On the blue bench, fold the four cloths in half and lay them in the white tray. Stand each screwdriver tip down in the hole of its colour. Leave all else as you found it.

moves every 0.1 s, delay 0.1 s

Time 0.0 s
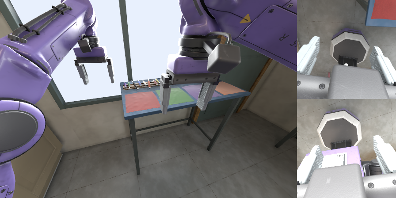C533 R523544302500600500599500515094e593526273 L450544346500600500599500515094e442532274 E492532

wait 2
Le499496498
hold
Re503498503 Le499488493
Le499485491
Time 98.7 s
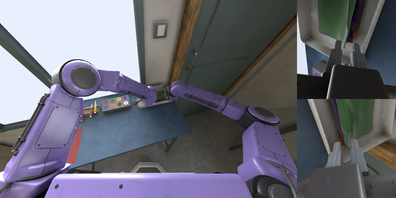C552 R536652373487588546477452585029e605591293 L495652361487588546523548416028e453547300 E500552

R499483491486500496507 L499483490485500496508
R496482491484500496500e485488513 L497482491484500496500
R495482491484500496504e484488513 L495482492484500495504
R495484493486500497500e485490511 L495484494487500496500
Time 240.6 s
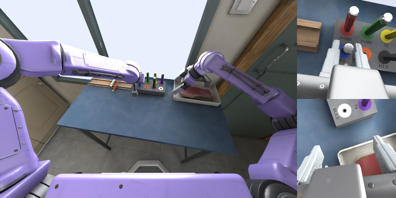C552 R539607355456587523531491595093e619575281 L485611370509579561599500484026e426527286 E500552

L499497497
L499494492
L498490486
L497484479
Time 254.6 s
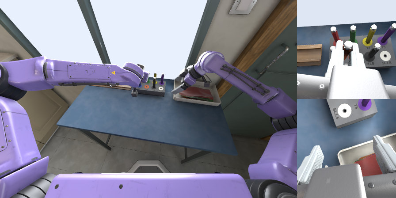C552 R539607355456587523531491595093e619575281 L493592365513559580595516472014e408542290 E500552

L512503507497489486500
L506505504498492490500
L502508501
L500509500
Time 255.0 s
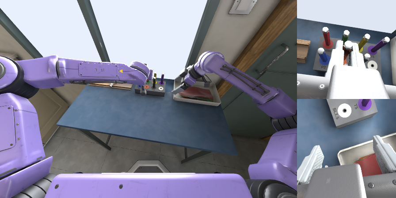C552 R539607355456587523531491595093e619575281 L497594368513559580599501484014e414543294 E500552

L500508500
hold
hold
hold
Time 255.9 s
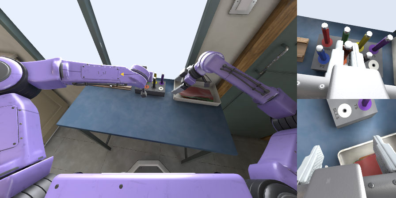C552 R539607355456587523531491595093e619575281 L497597368513559580599500484014e414544294 E500552

L500506500
L500506500
L500506499
L500506499
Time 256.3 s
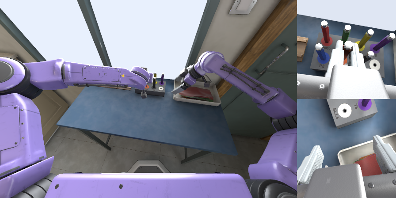C552 R539607355456587523531491595093e619575281 L497599368513559580599500484014e414545295 E500552

L500508500e499506503
L500510500e500506503
L500511500e499507503
L500511500
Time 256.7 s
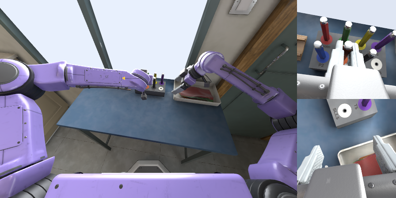C552 R539607355456587523531491595093e619575281 L497602368513559580599500484014e415546296 E500552

L500511500
L500510500
L500508500
hold
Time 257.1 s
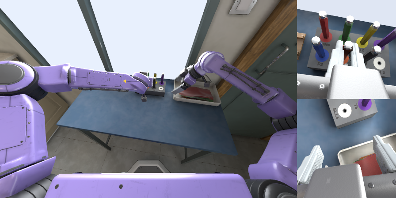C552 R539607355456587523531491595093e619575281 L497606368513559580599500484014e415548297 E500552

hold
hold
L499500500500500500512
hold
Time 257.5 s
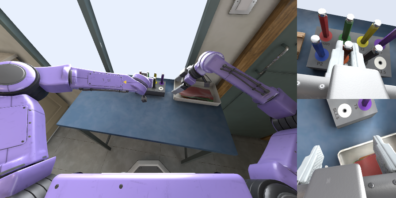C552 R539607355456587523531491595093e619575281 L497607368513559580599500484014e415548297 E500552

hold
hold
hold
hold
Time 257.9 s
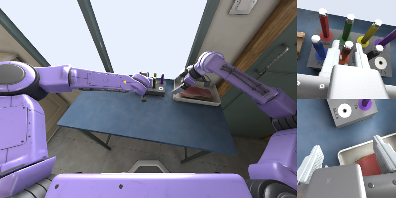C552 R539607355456587523531491595093e619575281 L497607368513559580599500484026e415548297 E500552

hold
L500499498
L499497495
L499493490
L497488485
L496482476
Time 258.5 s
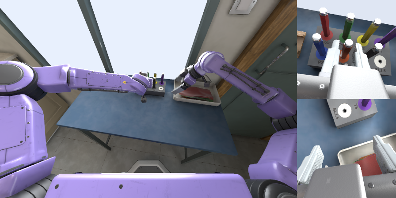C552 R539607355456587523531491595093e619575281 L497606366513559580599500484026e414548296 E500552

L495477471e488486488
L495479473501502503500
L495486480501505507500
L492495489502508512500
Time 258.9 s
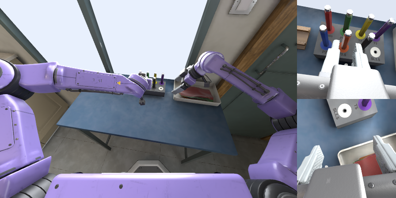C552 R539607355456587523531491595093e619575281 L495599357513559580599501484026e411543292 E500552

L489499495502511515500
L485501498502512517500
L482502500502513517500
L480502502503512517500
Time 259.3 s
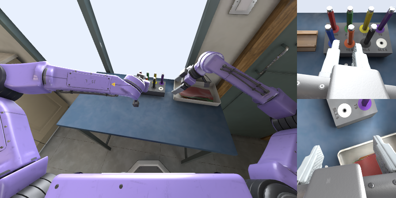C552 R539607355456587523531491595093e619575281 L492598354513559580594517472026e407541289 E500552

L478503503503512517500e482505491
L478503504503512517500
L477503505502513517500
L478503505502513517500
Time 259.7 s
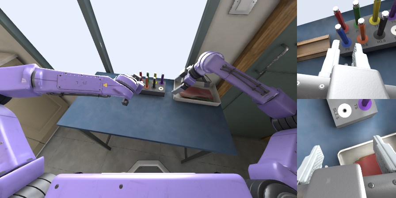C552 R539607355456587523531491595093e619575281 L485599355513559580583537459026e401542286 E500552

L479503505503513517500
L481504505503512517500
L482503506503512517500
L484503506503512517500
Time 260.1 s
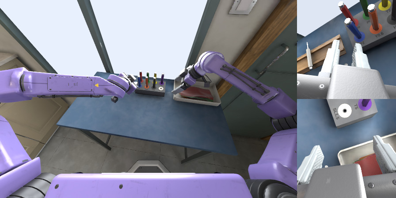C552 R539607355456587523531491595093e619575281 L477600357513559579566555449026e396543282 E500552

L485503505502512517500e490504493
L485503505502513517500
L485503505502513517500
L485503505503513517500
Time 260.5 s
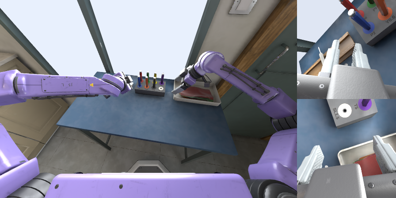C552 R539607355456587523531491595093e619575281 L471601359513560579545568442026e392544280 E500552

L486504505503512517500
L486504506503512517500
L486505506503512517500
L486504506503513516500
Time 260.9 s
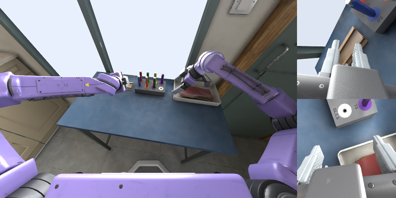C552 R539607355456587523531491595093e619575281 L466602361512560579520577439026e390545277 E500552

L486504506502513516500
L486504506502513516500
L487505506502513517500
L487505506503512517500
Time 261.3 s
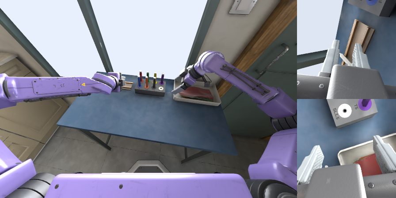C552 R539607355456587523531491595093e619575281 L461604363513560579494580440026e388545275 E500552

L487505506503512517500
L487505506503512517500e496503497
L487505507503513517500
L487506507502513517500
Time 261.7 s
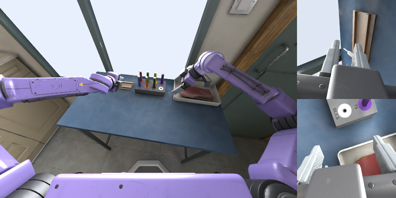C552 R539607355456587523531491595093e619575281 L457605365512560579468578446026e387545274 E500552

L487506507502513517500
L487505507503513516500
L487505507503513516500
L487505507503512516500
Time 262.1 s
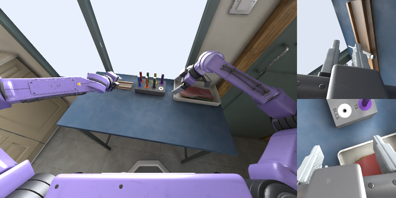C552 R539607355456587523531491595093e619575281 L452608368512561578444570455026e386545273 E500552

L486505507503512517500
L487506507503512517500
L487506507502513517500
L487507508502513517500
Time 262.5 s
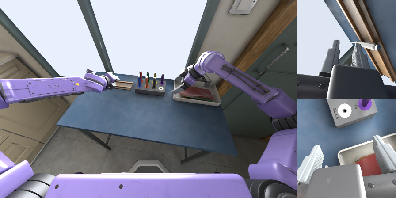C552 R539607355456587523531491595093e619575281 L447610370512561579425558467026e386545272 E500552

L487506510502513517500
L489507510503513516500
L488507511503513516500e503499504
L489508511503513516500e504499505
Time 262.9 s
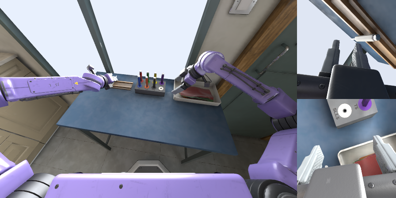C552 R539607355456587523531491595093e619575281 L443612373512561578411541482026e387543272 E500552

L488508512502513517500e506497506
L489509512502513517500e508496507
L489508512502513517497
L490507512503512515500
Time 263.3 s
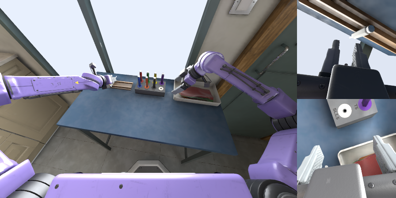C552 R539607355456587523531491595093e619575281 L439615377512562578402522498026e389542274 E500552

L491507511502511514500
L492506509502508511500
L494504506501506508500
L497502503501504505500
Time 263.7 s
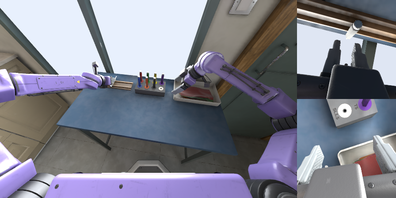C552 R539607355456587523531491595093e619575281 L435618382512562578401504512023e392541277 E500552

hold
hold
hold
L500503501
L500505502
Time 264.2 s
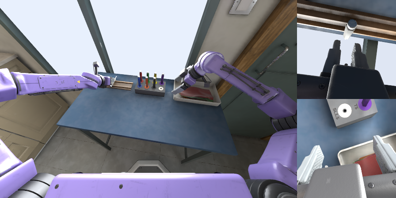C552 R539607355456587523531491595093e619575281 L435618382512562578401500516023e393541277 E500552

L500509502
L500511503
L500511502
L500511502
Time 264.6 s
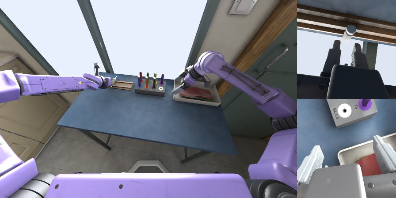C552 R539607355456587523531491595093e619575281 L435621383512562578401500515023e392543279 E500552

L500509502
L500509502
L501508501
L501508501
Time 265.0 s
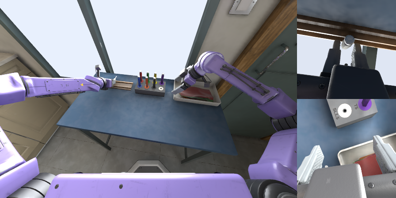C552 R539607355456587523531491595093e619575281 L435625384512562578401500515023e392546280 E500552

L501506500
L500504500
hold
hold
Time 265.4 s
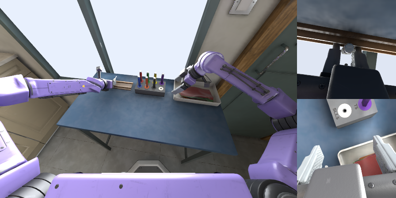C552 R539607355456587523531491595093e619575281 L435627384512562578401500515023e392548281 E500552

hold
L500500500500500500477
hold
hold
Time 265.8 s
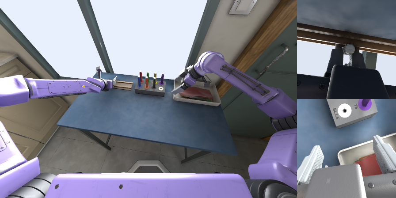C552 R539607355456587523531491595093e619575281 L435627384512562578401500515015e392548281 E500552

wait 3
L500494500500499499500
L500488500499498497500
L500481500499496495500
L500478499498495494500
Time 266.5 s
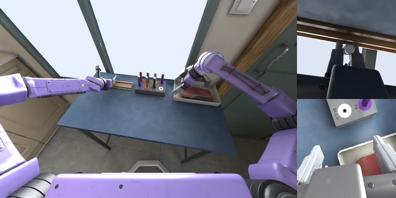C552 R539607355456587523531491595093e619575281 L435625384512562578401502514015e392547280 E500552

L501479499498492491500
L501481499497490489500
L503485497496488486500
L505486495496487485500
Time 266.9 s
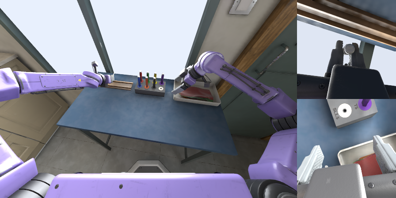C552 R539607355456587523531491595093e619575281 L435618384512562577401514504015e393541278 E500552

L508487493496486485500
L509488491496486485500
L511489490496486485500
L512490488496486485500e496500495
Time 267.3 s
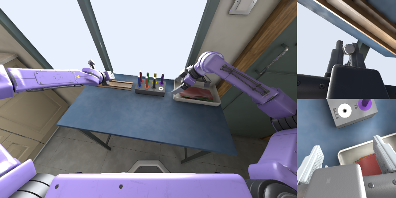C552 R539607355456587523531491595093e619575281 L438613381510564576406532486015e393539276 E500552

L515490487496486484500
L515491487496486484500
L517492486496486484500
L518493486496486485500
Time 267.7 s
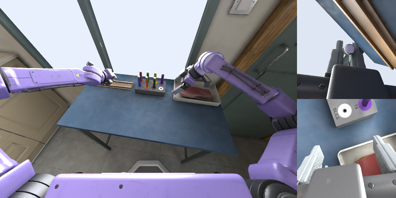C552 R539607355456587523531491595093e619575281 L443610377510565575418548469015e392538275 E500552

L519493486496487485500
L519493486496487485500
L519493487496487485500
L520494487495486484500
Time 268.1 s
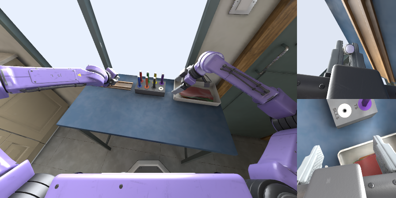C552 R539607355456587523531491595093e619575281 L449607372510567574435560454015e393537274 E500552

L520494488495486484500
L519494489496486485500
L519494491496486485500
L519494492496486485500e507497504
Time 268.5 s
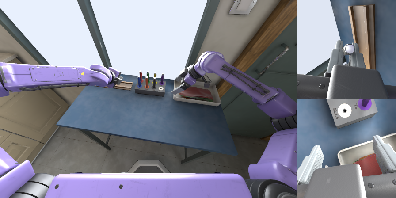C552 R539607355456587523531491595093e619575281 L456605368511569572456568441015e395535274 E500552

L518494494496485485500
L518494494496485486500
L518494494496485486500
L519494493496485486500
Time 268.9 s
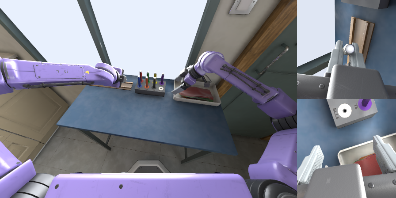C552 R539607355456587523531491595093e619575281 L463603366510570570481571432015e398533276 E500552

L519494493496485486500
L518494494497485486500
L518494494497484486500
L519494493496484486500e514494504
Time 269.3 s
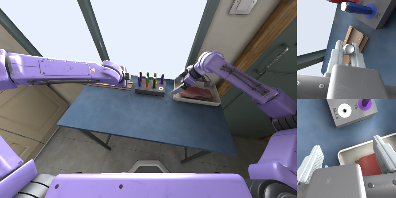C552 R539607355456587523531491595093e619575281 L469601363509571569507569428015e403530277 E500552

L520494493496484486500e514494504
L520494493496485486500e514494504
L520495493496485486500e516493503
L520495493496485486500e516492502
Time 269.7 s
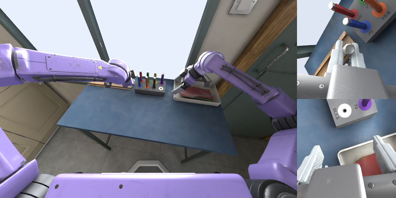C552 R539607355456587523531491595093e619575281 L476599361508573568532562429015e408528278 E500552

L521496493497485486500e517493502
L521496493497485486500e517493502
L522496492496485486500e518493502
L522496492496485486500e518493502
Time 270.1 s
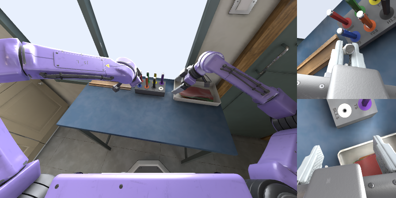C552 R539607355456587523531491595093e619575281 L484597359508574566555552435015e414525279 E500552

L522497492496484486500e518494502
L522497493496484486500
L523497493496485486500
L523498493497485486500
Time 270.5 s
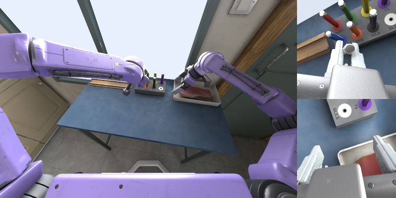C552 R539607355456587523531491595093e619575281 L492596356509576564575538446015e420523280 E500552

L524499492497485486500
L525499493496485487500
L530499499496486487500e525500505
L535500506497486488500e531504510
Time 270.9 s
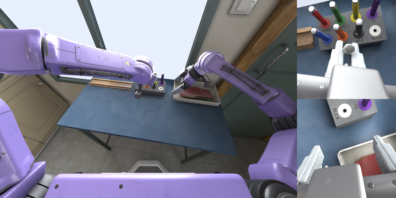C552 R539607355456587523531491595093e619575281 L501596354509577563589522460015e428520280 E500552

L541502516497487489500e538511515
L543503523497487490500e542515517
L539504524497487490500e538518516
L530504521498488490500
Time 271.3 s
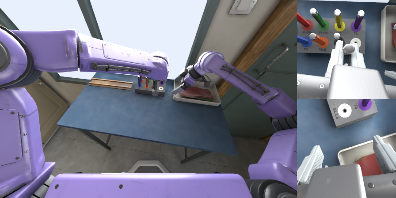C552 R539607355456587523531491595093e619575281 L515597360509579561597508475015e440523284 E500552

L517506513499492493500
L507507506
L501508502
L499507500
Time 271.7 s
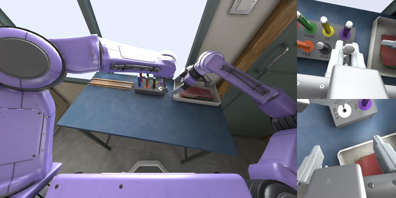C552 R539607355456587523531491595093e619575281 L521599364509579561599500484015e449528288 E500552

L500505500500500500500
hold
L500500500
hold
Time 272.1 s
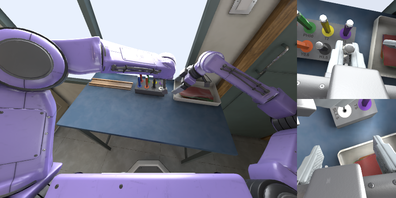C552 R539607355456587523531491595093e619575281 L521600364509579561599500484015e449528288 E500552

hold
L500500500
L500501500
L500503500
L500504501
L500505501
L500505501
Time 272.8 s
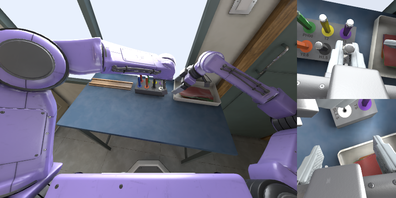C552 R539607355456587523531491595093e619575281 L521601364510579561599500484015e450528288 E500552

L499505500
L499504499
L500505499
L500505500
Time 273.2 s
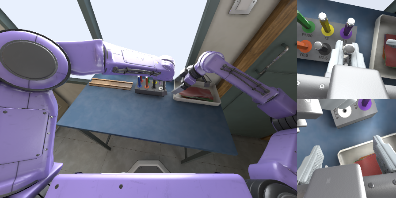C552 R539607355456587523531491595093e619575281 L521603364509579561599500484015e450529289 E500552

L500507500
L500508500
L500509500
L500510500e501504504
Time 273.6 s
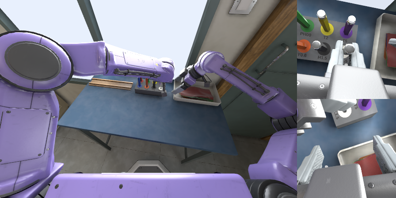C552 R539607355456587523531491595093e619575281 L521606364509579561599500484015e451529289 E500552

L500511500e501504504
L500511499e501504503
L500510499
L500507499
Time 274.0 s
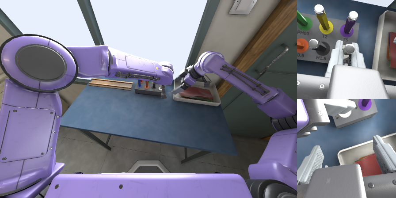C552 R539607355456587523531491595093e619575281 L521610364510579561599500484015e451531290 E500552

L500504500
hold
hold
hold
L499500500500500500511
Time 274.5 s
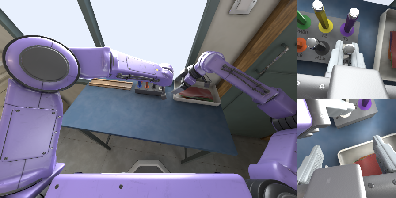C552 R539607355456587523531491595093e619575281 L521611364509579561599500484015e452531290 E500552

hold
hold
hold
hold
hold
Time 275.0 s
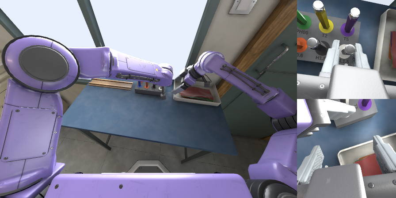C552 R539607355456587523531491595093e619575281 L521611364509579561599500484026e452531290 E500552

L500498498
R501499500 L500497496
R502498500 L499493491
R504496499 L498490487
R508493497500500497500 L497485481
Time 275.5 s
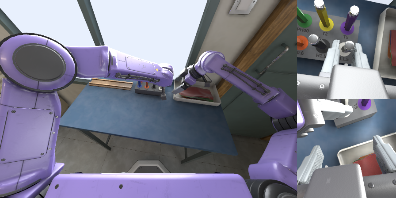C552 R540607355456587522531491595093e619575281 L521610363510579561599500484026e452530289 E500552

R514489494500499494500 L496482477500500500505
R524484490500498491500 L494479472499500500500e487482485
R534481486500498488500 L492478470497500500520e483483486
R541479486500498486500 L489479470494500501500e479487489
